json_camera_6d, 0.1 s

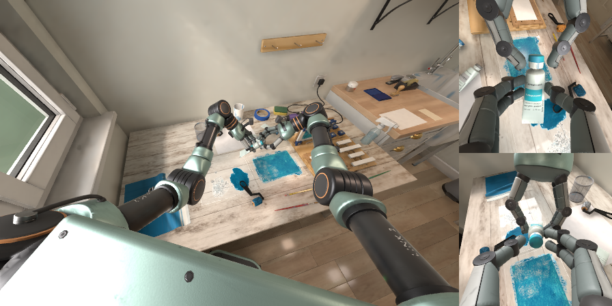R 152 -48 704, -76 42 49, -3 -78 63, 30, tips 0 -24 146, 12 23 146, -12 23 146. L 111 -31 724, 64 58 49, -7 69 -72, 27, tips 0 21 146, 12 -22 146, -12 -24 146. Base. Head 14 52. Camera 726, 0 -61 -79
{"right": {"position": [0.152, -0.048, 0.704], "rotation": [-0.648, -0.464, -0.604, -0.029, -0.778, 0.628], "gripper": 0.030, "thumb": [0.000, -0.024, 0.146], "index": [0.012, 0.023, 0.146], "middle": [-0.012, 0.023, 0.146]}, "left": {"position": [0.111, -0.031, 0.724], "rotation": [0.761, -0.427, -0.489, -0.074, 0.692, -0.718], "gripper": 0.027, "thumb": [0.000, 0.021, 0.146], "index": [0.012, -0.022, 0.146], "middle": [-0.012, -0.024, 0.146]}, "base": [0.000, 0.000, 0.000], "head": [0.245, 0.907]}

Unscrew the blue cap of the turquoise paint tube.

{"right": {"position": [0.152, -0.049, 0.703], "rotation": [-0.595, -0.760, -0.262, 0.260, -0.491, 0.831], "gripper": 0.030, "thumb": [0.000, -0.024, 0.145], "index": [0.012, 0.024, 0.146], "middle": [-0.012, 0.024, 0.146]}, "left": {"position": [0.111, -0.031, 0.724], "rotation": [0.761, -0.426, -0.489, -0.074, 0.692, -0.718], "gripper": 0.012, "thumb": [0.000, 0.009, 0.142], "index": [0.012, -0.013, 0.143], "middle": [-0.012, -0.016, 0.144]}, "base": [0.000, 0.000, 0.000], "head": [0.245, 0.907]}
